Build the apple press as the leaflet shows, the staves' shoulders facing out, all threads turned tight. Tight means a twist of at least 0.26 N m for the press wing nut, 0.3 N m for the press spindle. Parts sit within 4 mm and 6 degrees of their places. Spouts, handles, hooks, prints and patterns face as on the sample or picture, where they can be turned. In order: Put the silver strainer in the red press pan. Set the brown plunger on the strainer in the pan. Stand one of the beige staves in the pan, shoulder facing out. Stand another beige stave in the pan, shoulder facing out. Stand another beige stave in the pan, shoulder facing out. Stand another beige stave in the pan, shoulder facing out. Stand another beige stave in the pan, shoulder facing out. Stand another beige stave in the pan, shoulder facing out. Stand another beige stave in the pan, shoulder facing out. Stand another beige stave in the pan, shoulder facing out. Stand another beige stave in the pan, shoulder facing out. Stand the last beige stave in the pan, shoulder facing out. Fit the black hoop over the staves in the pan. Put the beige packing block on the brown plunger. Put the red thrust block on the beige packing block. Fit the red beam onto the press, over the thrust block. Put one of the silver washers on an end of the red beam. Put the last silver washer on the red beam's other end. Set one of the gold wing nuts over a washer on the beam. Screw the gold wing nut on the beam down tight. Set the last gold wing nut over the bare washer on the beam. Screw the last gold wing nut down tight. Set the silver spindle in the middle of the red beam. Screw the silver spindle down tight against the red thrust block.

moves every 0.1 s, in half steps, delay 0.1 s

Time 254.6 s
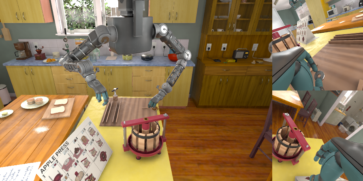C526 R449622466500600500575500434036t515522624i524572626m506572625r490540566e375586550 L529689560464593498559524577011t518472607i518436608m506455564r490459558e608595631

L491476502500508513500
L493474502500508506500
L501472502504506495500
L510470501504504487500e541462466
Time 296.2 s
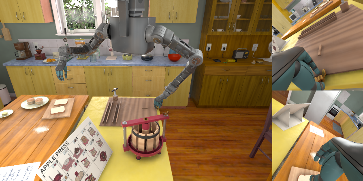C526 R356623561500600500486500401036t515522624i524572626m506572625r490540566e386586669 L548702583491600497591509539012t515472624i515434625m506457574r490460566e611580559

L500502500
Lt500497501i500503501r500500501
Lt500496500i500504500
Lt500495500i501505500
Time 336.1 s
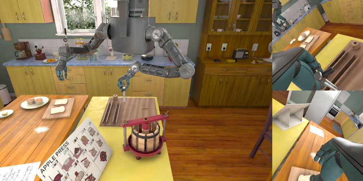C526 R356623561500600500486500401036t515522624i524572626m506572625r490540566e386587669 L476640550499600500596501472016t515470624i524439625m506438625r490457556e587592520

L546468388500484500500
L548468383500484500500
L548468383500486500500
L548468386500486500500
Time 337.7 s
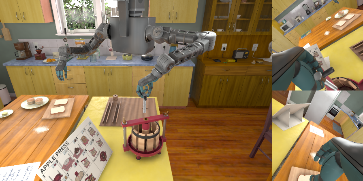C526 R356623561500600500486500401036t515522624i524572626m506572625r490540566e386587669 L513611464500600500600500510016t515470624i524439625m506438625r490457556e608544515

L504518492i496519492
hold
hold
hold
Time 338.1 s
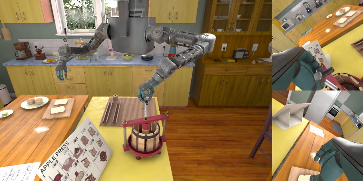C526 R356623561500600500486500401036t515522624i524572626m506572625r490540566e386587669 L514615461500600500599500511016t515470624i524438625m506438625r490457556e607546514

L503506503498498501500
L504512505497498503500
L504514505
L503510503
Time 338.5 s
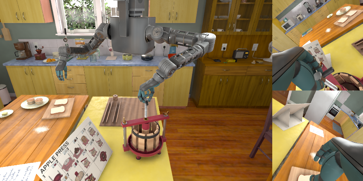C526 R356623561500600500486500401036t515522624i524572626m506572625r490540566e386587669 L514617461499600499599501512016t515470624i524438625m506438625r490457556e607545515

hold
L502500499
hold
hold
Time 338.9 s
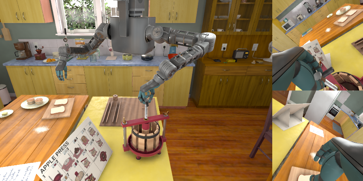C526 R356623561500600500486500401036t515522624i524572626m506572625r490540566e386587669 L514618462499600498599501512016t515470624i524438625m506438625r490457556e607545515

L499500498
L499502498
L499504498
L500506500
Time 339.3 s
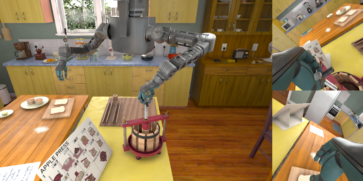C526 R356623561500600500486500401036t515522624i524572626m506572625r490540566e386587669 L514619461499600498599501512016t515470624i524438625m506438625r490457556e607546515

L500506500
L499508498
L499510498
L500512500
hold
L500512500
hold
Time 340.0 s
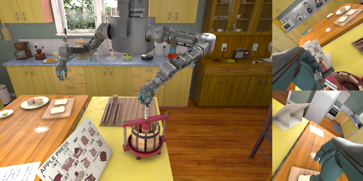C526 R356623560500600500486500401036t515522624i524572626m506572625r490540566e386587669 L514620461499600498599501511016t515471624i524439625m506439625r490457556e607546515

hold
L500510500500530500500
L500510500500558500500
L498508501500570500500
L500508503500572500500t500467486m500514493
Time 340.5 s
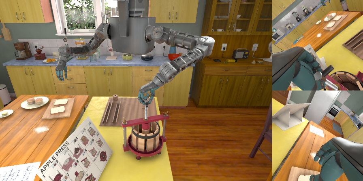C526 R356623560500600500486500401036t515522624i524572626m506572625r490540566e386587669 L514620461498600498599501485016t518471624i524439625m506440624r490457556e605551513

L500506503502572499500
L500506503502572499500e449546462
L500504503502572499500
L500502503502568499500
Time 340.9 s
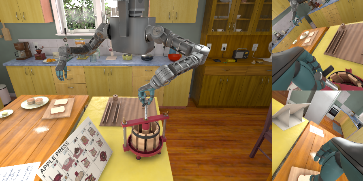C526 R356623560500600500486500401036t515522624i524572626m506572625r490540566e386587669 L514619461498600499578501437017t518471624i524438625m507440625r490457556e596562506

L500498503500544500500
L500496503
Lt499467486i497519493
hold
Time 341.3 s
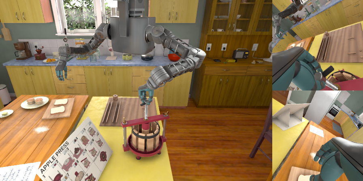C526 R356622561500600500486500401036t515522624i524572626m506572625r490540566e386587669 L514619461497600500559501420017t517471624i524439625m507440625r490457556e590566502

L498496501
hold
Lt500474491i497513495m499512495
Lt500491498i499504499m499504499
Lt500501500i500499500m500499500
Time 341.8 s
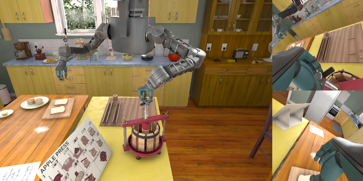C526 R356622561500600500486500401036t515522624i524572626m506572625r490540566e386587669 L514619462498600500560501420017t515472624i524439625m507439625r490457556e589566502

L500498500t500503500i500497500m500496500
Lt500504500i500495500m501495500
Lt500514499i500482499m500483499r500502504
Lt500524500i499473500m500474500r500503506
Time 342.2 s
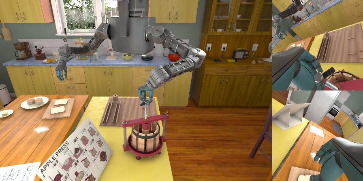C526 R356623561500600500486500401036t515522624i524572626m506572625r490540566e386587669 L514619462497600500559501420027t516476624i525434626m507434625r490457556e590566502

Lt500523500i499474500m499474500r500502508
Lt500514500i499485500
Lr500500504
hold
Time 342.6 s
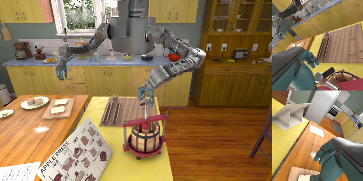C526 R356623561500600500486500401036t515522624i524572626m506572625r490540566e386587669 L514619462497600500559501420079t515501625i524406626m506406625r490460564e590566502

L500502500
L500504500t500499500
hold
hold
L497500503
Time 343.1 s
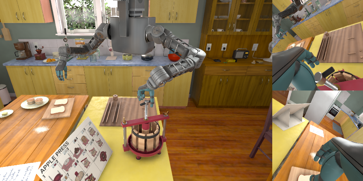C526 R356623561500600500486500401036t515522624i524572626m506572625r490540566e386587669 L514619462497600500559501420080t515501624i524406626m506406625r490460566e589566502

L490500506
L460500505500492500500
L433500504500484500500
L428500517500480500500
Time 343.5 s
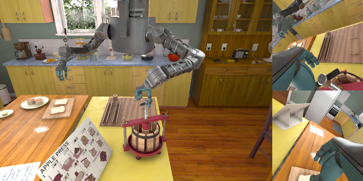C526 R356623561500600500486500401036t515522624i524572626m506572625r490540566e386587669 L508620463498600500563501422080t515500624i524406626m506406625r490460566e588567501

L442500531500480500500
L465502545500480500500
L487502556500480500500
L517502551501482502500
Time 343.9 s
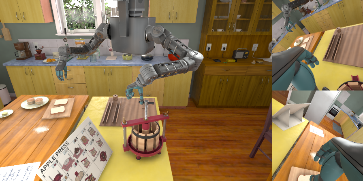C526 R356622560500600500486500401036t515522624i524572626m506572625r490540566e386587669 L498620470498600499574501432082t514503624i524406626m506406625r490460566e586570501

L539502537501482502500t502496501
L554502512500480500500
L558502485500480500500
L548502457500480500500t503502500
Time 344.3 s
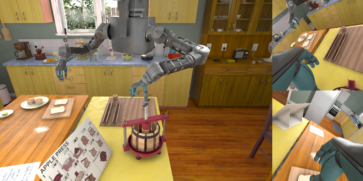C526 R356623561500600500486500401036t515522624i524572626m506572625r490540566e386587669 L506620475498600499582501443076t514497625i524406626m506406625r490460566e597562508

L531502440500480500500t502504499
L502500431500480500500t501506499
L476500434500480500500t499506499e471524478
L453500451498480501500t497505499
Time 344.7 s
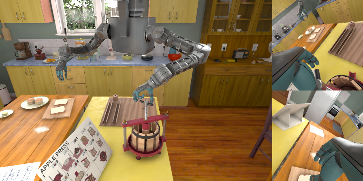C526 R356623561500600500486500401036t515522624i524572626m506572625r490540566e386587669 L510620463498600500590502456079t519499625i524406626m506406625r490460566e599561508

L440500472498482501500t495502500
L436502502500482500500t495500500
L444500524500482500500t495497500
L466502544500480500500t498495501
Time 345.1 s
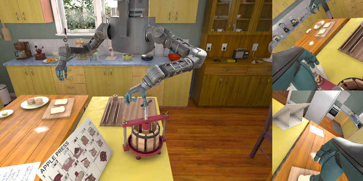C526 R356623560500600500486500401036t515522624i524572626m506572625r490540566e386587669 L498621459498600499595502470086t514506624i524406626m506406625r490460566e592566504

L491502555500480500500t500494501
L520502551500480500500t502494501
L542502538500480500500t504495501
L557502512500480500500t505498500
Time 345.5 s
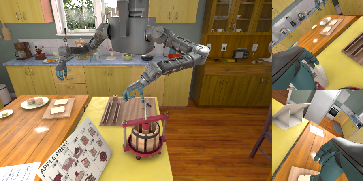C526 R356622561500600500486500401036t515522624i524572626m506572625r490540566e386587669 L498621469499600499599501484078t511498624i524406626m506406625r490460566e597562507

L562502484500480500500t505502500
L553502458500480500500t504504500
L536502438500480500500t501506500
L507500431500482500500t499506499
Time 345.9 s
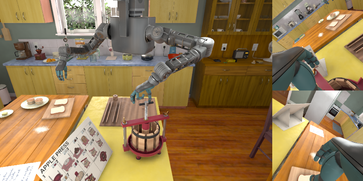C526 R356623561500600500486500401036t515522624i524572626m506572625r490540566e386587669 L509621465499600499600501499076t519497625i524406626m506406625r490460566e605552513

L482500432498482501500t497505499
L456500448498480501500t496503499
L443500470500480500500t495500500
L440500501499482498500t495498500
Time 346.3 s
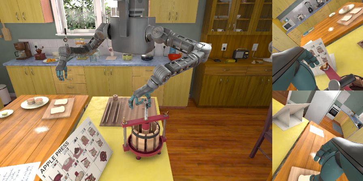C526 R356623561500600500486500401036t515522624i524572626m506572625r490540566e386587669 L504621452498600499599502514084t517504624i524406626m506406625r490460566e600559509

L448500525499482498500
L468500546500480500500t500496501
L494502555500480500500t502496501
L524504550500480500500t504496501
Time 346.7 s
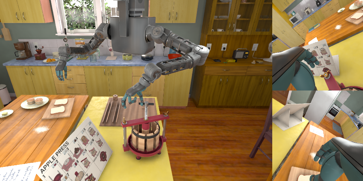C526 R356622560500600500486500401036t515522624i524572626m506572625r490540566e386587669 L495621458499600498596501528081t510502624i524406626m506406625r490460566e597563507

L546504539501480502500t505499501
L561502514501480502500t505501500
L565502487500480500500t503504500
L555500459500480500500t501505499
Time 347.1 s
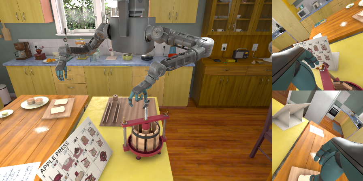C526 R356623561500600500486500401036t515522624i524572626m506572625r490540566e386587669 L505622464499600498591502541076t517496625i524406626m506406625r490460566e605552513

L539500441500482500500t499505499
L513500432500482500500t497505499
L486500434499482498500t496503500
L460500450499480498500t495500500
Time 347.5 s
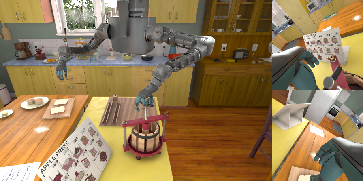C526 R356623561500600500486500401036t515522624i524572626m506572625r490540566e386587669 L511622452499600499584501554083t519504624i524406626m506406625r490460566e606550514

L447500471498480501500t495497500
L445500500498480501500t497494501e469538479
L451500526500482500500t500494501
L469502547500482500500t503494501
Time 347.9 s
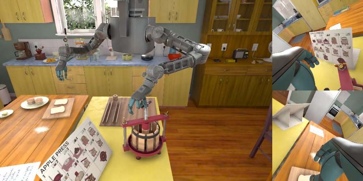C526 R356622560500600500486500401036t515522624i524572626m506572625r490540566e386587669 L501622447500600498575502566083t511504624i524406626m506406625r490460566e599561509

L495504559500480500500
L524504556500480500500t505499500
L549502542500480500500t505501500
L564502517500480500500t503504500
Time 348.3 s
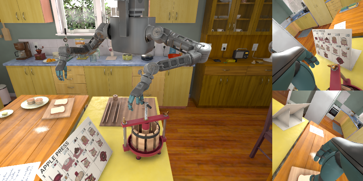C526 R356622561500600500486500401036t515522624i524572626m506572625r490540566e386586669 L502623458500600498565502576075t515495625i524406626m506406625r490460566e601560510

L569502492502480499500t501506500
L558502464502482499500
L543500445500482500500t497504499
L514500436500480500500t496503499
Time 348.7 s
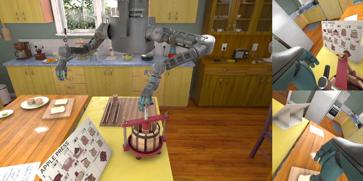C526 R356623561500600500486500401036t515522624i524572626m506572625r490540566e386586669 L515623455500600498553501585081t519501625i524406626m506406625r490460566e607549515

L488500437500480500500t495500500
L463500453500482500500t496497500
L450500474499482498500t497496501
L444500502497480500500t500494501
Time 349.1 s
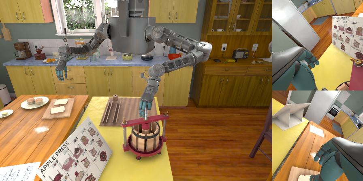C526 R356623560500600500486500401036t515522624i524572626m506572625r490540566e386586669 L511623443501600499540501591084t512505623i524406626m506406625r490460566e602559511

L451502528498480501500
L473504552500480500500t504496501
L495504562500480500500t505499500
L525504557500482500500t505501500
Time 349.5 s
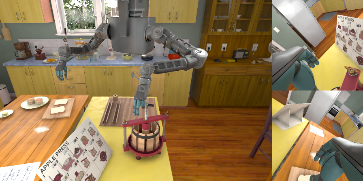C526 R356622560500600500486500401036t515522624i524572626m506572625r490540566e386586669 L504623450501600498526502596076t512497625i524406626m506406625r490460566e595568508

L544502546500482500500t504504500
L536500527t501506500
L513500510502496499500t499506499
Lt498504499
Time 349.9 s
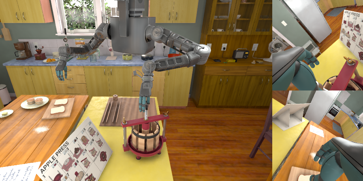C526 R356623561500600500486500401036t515522624i524572626m506572625r490540566e386586669 L510624458501600498516502599078t518499625i524406626m506406625r490460566e601563512

Lt497503499
L504500499500500500500
L530500495500492500500t496502500
L557500486500484500500
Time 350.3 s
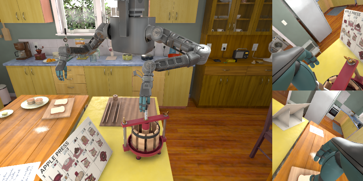C526 R356622561500600500486500401036t515522624i524572626m506572625r490540566e386586669 L511624458501600499515501599081t518501624i524406626m506406625r490460566e601563512

L561502467500482500500t495501500
L544502450500482500500t495499500
L518500440500480500500
L491498440500480500500t497496500e468548477
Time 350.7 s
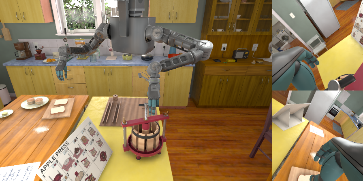C526 R356623561500600500486500401036t515522624i524572626m506572625r490540566e386586669 L522624450501600499501501600084t514505624i524406626m506406625r490460566e604557513

L465500456500482500500t499495500
L452500475499482498500t501494500
L465502490t504495501
L485500497t505497501
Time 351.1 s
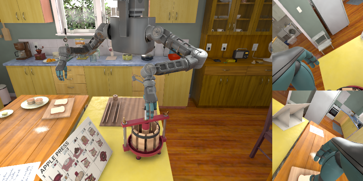C526 R356623561500600500486500401036t515522624i524572626m506572625r490540566e386587669 L515624442501600499488501599079t510500624i524406626m506406625r490460566e595569508

Lt505499501
hold
Lt503494500i500505500m500506500
L498492501t502490500i500511500m500512500
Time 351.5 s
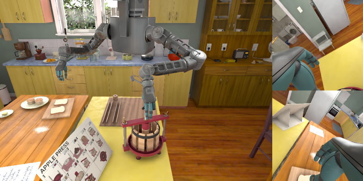C526 R356623560500600500486500401036t515522624i524572626m506572625r490540566e386587669 L514624441502600499488501599077t513497625i524406626m506406625r490460566e593570507

L500482503498498501500t501490500i500511500m500512500
L501474507498496501500t500490500i500511500m500512500
L503476516501494502500t500501500i500499500m500501500
L502484530501492502500t500492499i500504500m500504499r500500499
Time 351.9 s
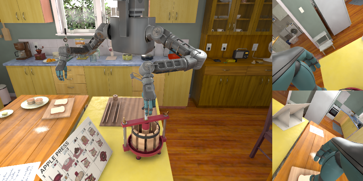C526 R356623561500600500486500401036t515522624i524572626m506572625r490540566e386587669 L514620443501600499486502599050t515485625i524419626m506421625r490460566e594569507

L502494540500490500500t500498500i500505500m500504500r500500501
L502500546500488500500t500496500i500504500
L503502547501488502500t500497500i500502500m500501500r500500501
L503500547501488502500t501484497i499508499m500507498r500500498
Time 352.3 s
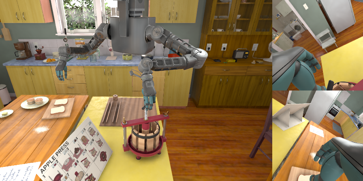C526 R356623561500600500486500401036t515522624i524572626m506572625r490540566e386587669 L515619451500600499478501598044t515482625i524422626m506424625r490460567e595568508

L502502546501488502500t500500499i500501500m500501500r500500499
L499504540501490502500t500504501i500501500
L501510533502492499500t499508501i501498500r500500501
L501518517
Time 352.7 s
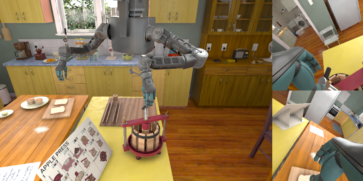C526 R356623561500600500486500401036t515522624i524572626m506572625r490540566e386587669 L515619460499600499470500595039t515480624i523425626m506426625r490460565e597568510

L500526506t500501500
L498524501
L498516501500504500500
L502508499500528500500
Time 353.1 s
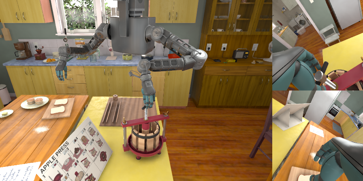C526 R356623561500600500486500401036t515522624i524572626m506572625r490540566e386587669 L515624462500600500469500595041t515482624i524425625m506425625r490460566e596571510

L503504497500556500500
L502500496500570500500
L499498498501572502500
L499498498501572502500
